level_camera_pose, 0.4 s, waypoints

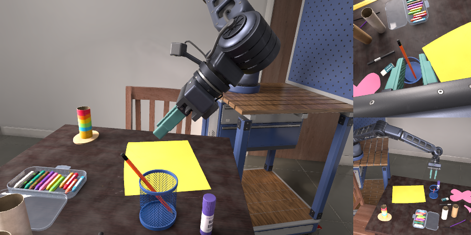R -21 182 424, -64 76 8, 11 -2 99, 27. Camera 390, 2 35 94, 100 -4 0
R495545356436576508511498599027

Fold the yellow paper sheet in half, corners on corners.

R495542381458591506501494600067
